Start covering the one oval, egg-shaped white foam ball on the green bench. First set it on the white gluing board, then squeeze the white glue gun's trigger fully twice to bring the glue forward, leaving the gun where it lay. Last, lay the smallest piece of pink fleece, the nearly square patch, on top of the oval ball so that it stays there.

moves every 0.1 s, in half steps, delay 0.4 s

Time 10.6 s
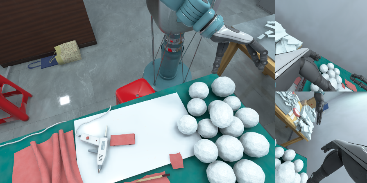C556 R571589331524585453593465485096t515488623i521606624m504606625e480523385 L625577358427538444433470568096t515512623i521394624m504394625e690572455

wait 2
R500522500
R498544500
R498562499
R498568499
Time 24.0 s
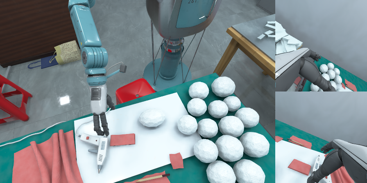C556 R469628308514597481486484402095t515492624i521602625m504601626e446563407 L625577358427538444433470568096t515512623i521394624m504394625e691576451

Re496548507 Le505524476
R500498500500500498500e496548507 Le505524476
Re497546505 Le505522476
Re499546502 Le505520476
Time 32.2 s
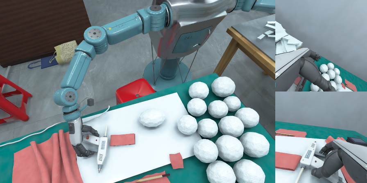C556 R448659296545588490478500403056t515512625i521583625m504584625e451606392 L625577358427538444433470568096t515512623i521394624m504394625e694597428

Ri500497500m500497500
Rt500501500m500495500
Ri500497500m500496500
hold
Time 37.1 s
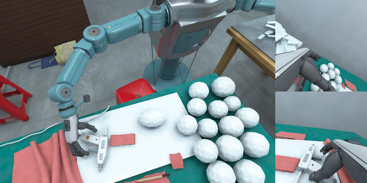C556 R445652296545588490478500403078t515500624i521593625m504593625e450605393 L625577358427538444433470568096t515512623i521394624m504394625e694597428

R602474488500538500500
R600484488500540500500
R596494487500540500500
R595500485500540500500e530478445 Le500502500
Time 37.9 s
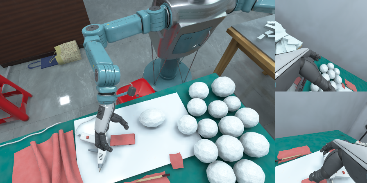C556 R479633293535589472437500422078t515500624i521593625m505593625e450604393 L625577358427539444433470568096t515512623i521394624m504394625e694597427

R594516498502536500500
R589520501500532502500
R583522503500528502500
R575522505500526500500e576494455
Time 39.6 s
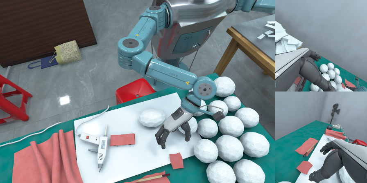C556 R528642291509590457403500478078t515500624i521593625m505592625e489596358 L625577358427538444433470568096t515512623i521394624m504394625e694597427

Rm500498493
Rm500500494
Rt500503501i499497501
Rt500508501i499492501
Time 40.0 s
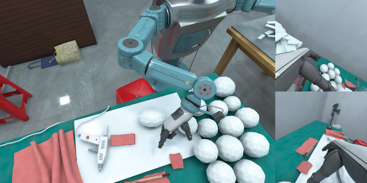C556 R528642291510590457403500478071t515489623i516605624m506545584e489596358 L625577358427538444433470568096t515512623i521394624m504394625e694597427

Rt500511501i500488501
Rt500512500i500489500
Rt500511500i500488500
Rt500512500i500489500
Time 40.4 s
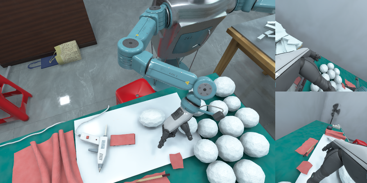C556 R528642291510590457403500478071t515489623i515605624m506544575e489596358 L625577358427538444433470568096t515512623i521394624m504394625e694597427

Rt500507500i500494500
Rt500506500i500496500
Ri500496500
Rt501509500i501490500m500500497
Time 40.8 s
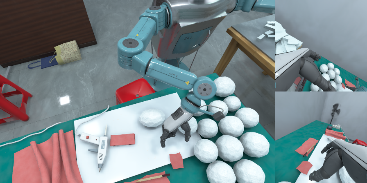C556 R528642291510590457403500478049t515503624i515590625m506544574e489596358 L625577358427538444433470568096t515512623i521394624m504394625e694597427

R500502500t500501500i500498500m501500500
R501512494500498500500t500499500i500503500m500500501
R501522487500496500500m500500502
R501526485500494500500
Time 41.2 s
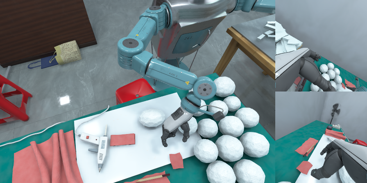C556 R528642291510590457403500478037t515511624i515582625m506544574e489596358 L625577358427538444433470568096t515512623i521394624m504394625e694597427

R503526487500494500500
R501528487500496500500
R503528485500496500500
R503528485500494500500
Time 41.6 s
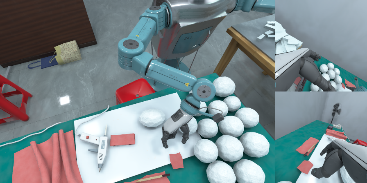C556 R528645290510590458403500476035t515512624i515581625m506544574e489597358 L625577358427538444433470568096t515512623i521394624m504394625e694597427

R503528487500494500500
R503528487
R503528487500498500500e509506496
R503526487
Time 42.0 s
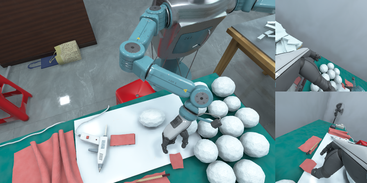C556 R528650287512590458404500473036t515512624i515582625m506544574e490600357 L625577358427539444433470568096t515512623i521394624m504394625e694597427

R503524487
R502522489
R502516493
hold
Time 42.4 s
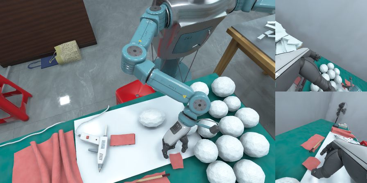C556 R529657284513590459405500470036t515512624i515582625m506544574e492602357 L625577358427539444433470568096t515512623i521394624m504394625e694598427

R502504500
Rt500499500
hold
Rt500504500i500497500
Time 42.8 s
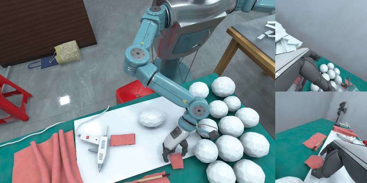C556 R530661281513590459405500470036t515512624i515582625m506544574e494604356 L625577358427538444433470568096t515512623i521394624m504394625e694598427

Rt500505500i500495500
Ri500495500
Ri500495500
Rt500504500i500495500
Rt499504500i500495500
Rt499504500i500495500
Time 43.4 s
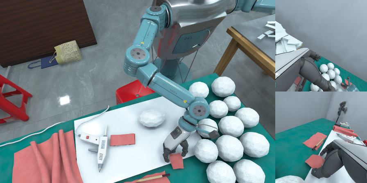C556 R530661281513590459405500469033t515513624i515579625m506544574e494605356 L625577358427538444433470568096t515512623i521394624m504394625e694598427

Rt499505500i500495500
Ri500495500
Rt499505500i500495500
Rt499505500i500495500
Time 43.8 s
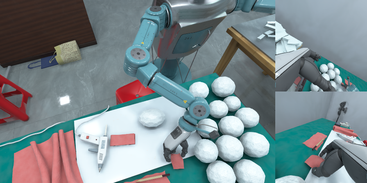C556 R530661281513590459405500469028t516516624i515574625m506544574e494605356 L625577358427538444433470568096t515512623i521394624m504394625e694598427

Rt499506500i500495500
Rt499506500i500495500
Rt499507500i500495500
Rt499507499i500494500
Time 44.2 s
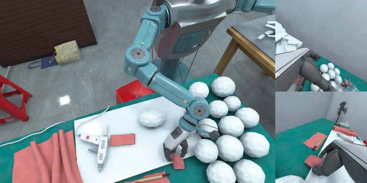C556 R530661281513590459405500469023t516519625i516569626m506544574e494605356 L625577358427538444433470568096t515512623i521394624m504394625e694598427

Rt498508499i500494500
Rt498507499i500494500
Rt499505500i501493500
Rt500504500i501493499
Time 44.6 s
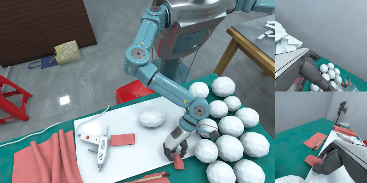C556 R530661281513590459405500469015t517523625i516563626m506544574e494605356 L625577358427538444433470568096t515512623i521394624m504394625e694598427

Rt499504500i501492499
Rt499505500i501494499
R498504499t499506500
Rt500507500i501495499
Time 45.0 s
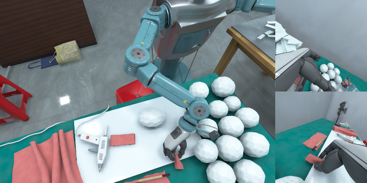C556 R530661281513590459405500470005t516531624i516557626m506544574e494605356 L625577358427538444433470568096t515512623i521394624m504394625e694598427

Rt499508499
Rt500508498i501495498
Rt500512496i501489496m500500497
Rt501517494i503484494
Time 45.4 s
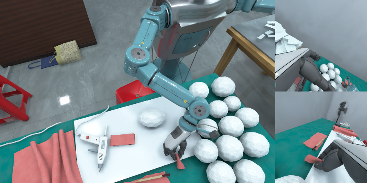C556 R530661281513590459405500469000t516533625i517551626m506544574e494604356 L625577359427538444433470568096t515512623i521394624m504394625e694598427

Rm500500497
R498500500m500500497
R498488500t500517494m500500497
R498472500m500500497
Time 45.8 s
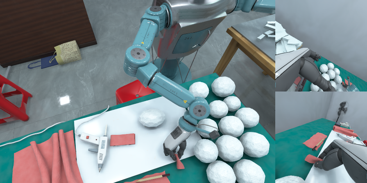C556 R530661281513590459405500469000t516534625i517552626m506544574e494604356 L625577358427538444433470568096t515512623i521394624m504394625e694598427

R499452502t502515496i493491496m500500497
R498440507t502510498i492495498m500500497
R495434512t503508498m500500497e487466507
R491436514t506509498m500501498e484466510
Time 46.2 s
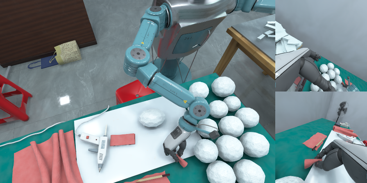C556 R530660281513590459405500470000t514536625i526547625m506544570e494604356 L625577358427539444433470568096t515512623i521394624m504394625e694598427

R490442517t507509498e482472511
R492456516
R494476510
hold
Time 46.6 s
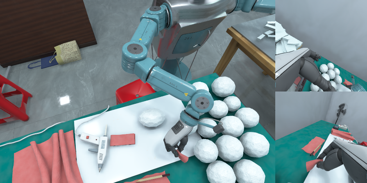C556 R529648283513590459405500470000t509537624i518550625m506544566e492599357 L625577358427538444433470568096t515512623i521394624m504394625e694597427

R500500500
hold
hold
R499500502500498500500
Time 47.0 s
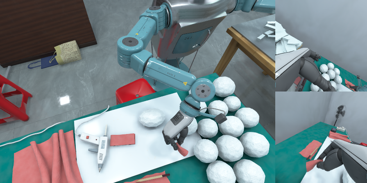C556 R528639286513590459405500470000t508536624i517549625m506545565e489595359 L625577358427538444433470568096t515512623i521394624m504394625e694598427

R491496513500490498500
R481490525499480496500
R472486536499472494500
R467486543499466494500t508511497i502490496
R466486545499464494500t508512497i502489496m500500499
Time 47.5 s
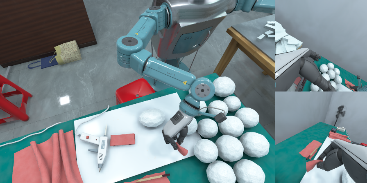C556 R527639286514590459405500468000t508536624i517549625m506545565e488595359 L625577358427538444433470568096t515512623i521394624m504394625e694597427

R466484547499464494500t507514496i502488495
R466484547499462494500t507515496i502487495
R466484545498462492500t507516495i502485494m500500499
R465488543498464492500t507517495i502484493
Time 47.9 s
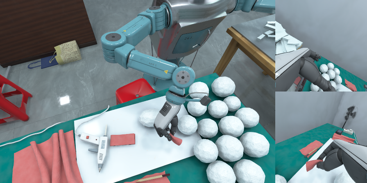C556 R522636294526589462414503449000t509536624i517549625m506545565e474596367 L625577358427538444433470568096t515512623i521394624m504394625e694597427

R467492543499466494500t505515496i499487495
R471498540499468496500t505511497i498491496
R472504538499470496500t506509498i500492497
R473516535501476496500m500500501
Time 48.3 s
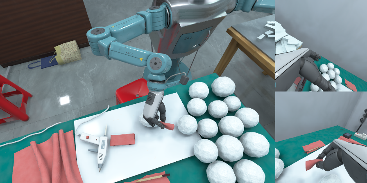C556 R515632304539587470432505427000t511536625i521548625m506545564e458599381 L625577358427538444433470568096t515512623i521394624m504394625e694598427

R475528535501482496500
R480534529500488498500
R485534522500492498500m500500501e488516536
R489530515500494498500e492514525
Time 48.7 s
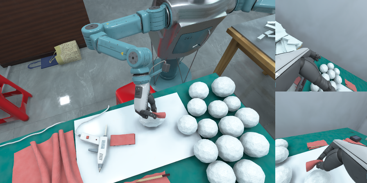C556 R509632313548585478450506414000t509535625i517549625m506545563e449604396 L625577358427538444433470568096t515512623i521394624m504394625e694598427

R494522508502494500500e494510516
R497510505
R498504500500500500500
hold
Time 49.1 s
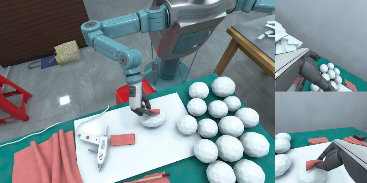C556 R505639319551584483458507410000t509535625i517549625m506545564e445607406 L625577358427539444433470568096t515512623i521394624m504394625e694598427

R500500500
hold
Rt506502499i500502500m500499503
Rt506486501i498521503m500499506
